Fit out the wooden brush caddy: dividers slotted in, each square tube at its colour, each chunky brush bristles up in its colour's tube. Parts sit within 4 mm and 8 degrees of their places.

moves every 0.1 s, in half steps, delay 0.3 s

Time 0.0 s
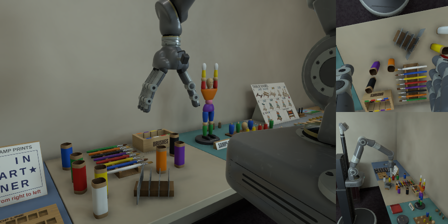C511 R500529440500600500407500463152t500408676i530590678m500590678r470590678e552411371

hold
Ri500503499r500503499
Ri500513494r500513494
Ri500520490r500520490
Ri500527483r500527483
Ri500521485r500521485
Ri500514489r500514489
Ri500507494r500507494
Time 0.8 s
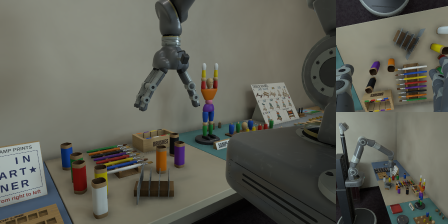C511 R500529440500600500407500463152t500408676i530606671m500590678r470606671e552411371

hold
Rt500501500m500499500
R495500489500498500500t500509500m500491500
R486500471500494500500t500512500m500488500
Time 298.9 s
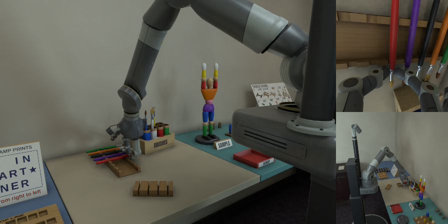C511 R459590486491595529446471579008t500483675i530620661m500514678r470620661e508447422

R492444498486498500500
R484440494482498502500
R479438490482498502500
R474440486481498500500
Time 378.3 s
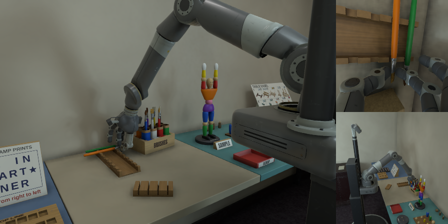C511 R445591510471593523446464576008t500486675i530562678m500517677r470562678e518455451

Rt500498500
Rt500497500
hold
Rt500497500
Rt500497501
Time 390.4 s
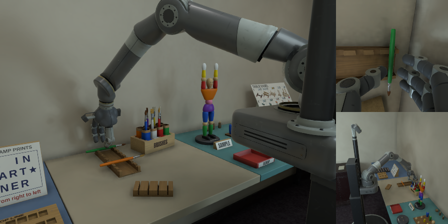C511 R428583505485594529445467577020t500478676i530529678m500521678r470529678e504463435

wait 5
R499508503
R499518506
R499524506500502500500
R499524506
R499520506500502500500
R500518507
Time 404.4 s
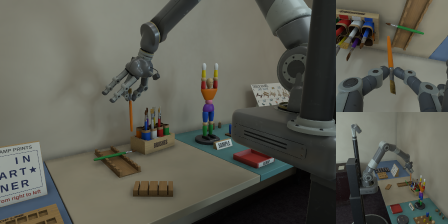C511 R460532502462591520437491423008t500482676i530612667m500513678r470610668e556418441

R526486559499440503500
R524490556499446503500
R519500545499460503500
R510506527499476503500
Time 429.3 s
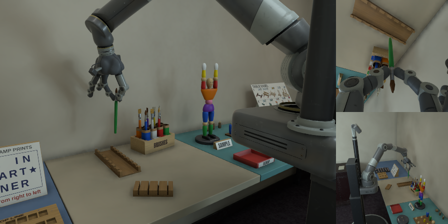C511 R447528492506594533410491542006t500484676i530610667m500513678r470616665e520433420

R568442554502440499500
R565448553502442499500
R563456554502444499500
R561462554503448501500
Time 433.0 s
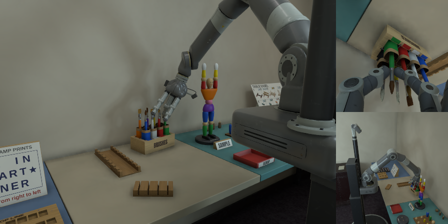C511 R496558534461592505474494404007t500483676i530619662m500514678r470621660e572434469

hold
hold
hold
R500502500
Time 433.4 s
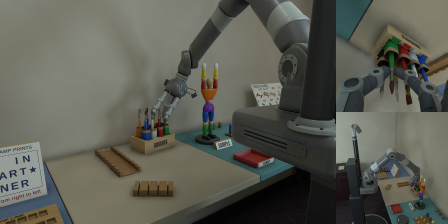C511 R496557534461592507474496404007t500483676i530619662m500514678r470621660e571433467

R500506500498500501500
R501506502
R501506502
hold
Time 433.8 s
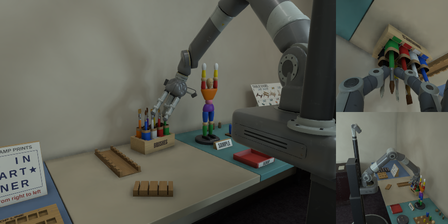C511 R496557534461592508474497404007t500483676i530619662m500514678r470621660e571432467

hold
hold
Rm500499500
Rt500501500i500501499
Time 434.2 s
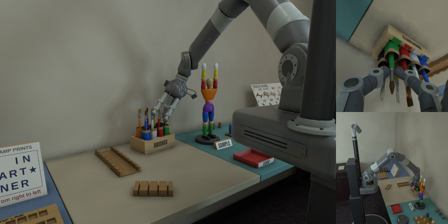C511 R496558534461592507474496404007t500483676i530619662m500514678r470621660e571433468

Rt500499500i500501500m500501500
Rt500497500m500502500
Rt500496500m500504500
Rt500495500i500501500m500505500
Rt500494500i500503498m500506500r500502498
Rt500496500i500504497r500503497
hold
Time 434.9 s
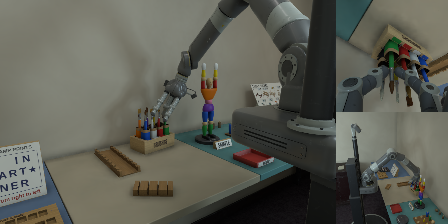C511 R496558534461592507474496404010t500482676i530619662m500515678r470621660e571433468

Ri500503497r500502498
hold
Ri500503497r500501499
R500498500i500504496
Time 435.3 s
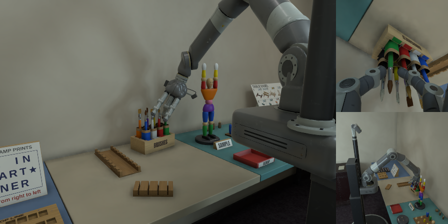C511 R496558534461592507474496404022t500476676i530622659m500521678r470623659e571433468

R500482500
R500464500i500505496
R502452499
R500448500i500503497
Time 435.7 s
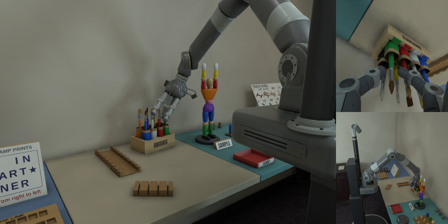C511 R496558534461592507474496404023t500476676i530621660m500522678r470624657e571433468

R500452500
R500460500
R500476500
hold
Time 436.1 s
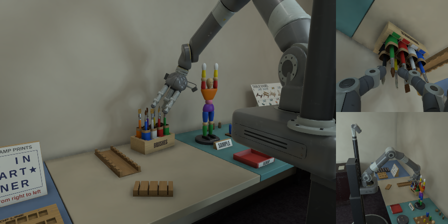C511 R496550534461592507474496404023t500476676i530625657m500522678r470625657e572429464

hold
hold
R499484498499502498500t500499500m500501500
R492464495498506497500
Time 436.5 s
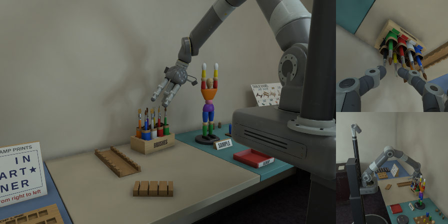C511 R496542534461592507474496404023t500476676i530625657m500522678r470625657e573427461

R474448488498516489500
R455440481495526482500
R443440475493532478500
R443446475494534475500
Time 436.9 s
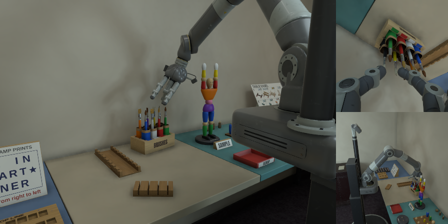C511 R496539534462592507472496404024t500475676i530625657m500522678r470625657e572425460

R455460481496528479500
R467474486499520487500
R486488493498510494500
R496496498
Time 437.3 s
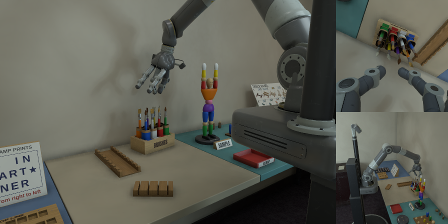C511 R485526529479597510450498413024t500475676i530625657m500523678r470625657e558423451

hold
R500500500500500500500
hold
hold
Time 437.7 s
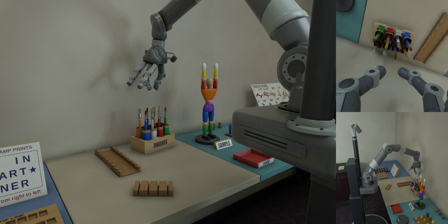C511 R481523527486598510442500418024t500475676i530625656m500523678r470625657e553424449

hold
hold
R500500500
hold
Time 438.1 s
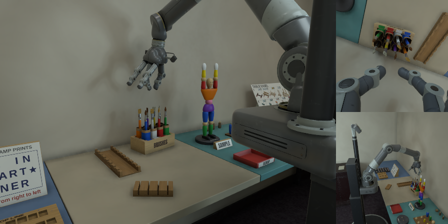C511 R481523527486598510442500419024t500475676i530625656m500523678r470625657e553424449

hold
hold
hold
hold
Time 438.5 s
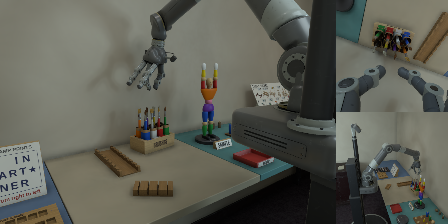C511 R481523527486598510442500418024t500475676i530625656m500523678r470625657e553424449

hold
hold
hold
hold
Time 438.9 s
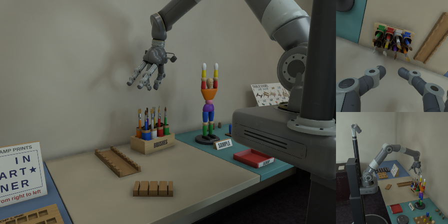C511 R481523527486598510442500418024t500475676i530625656m500523678r470625657e553424449

done
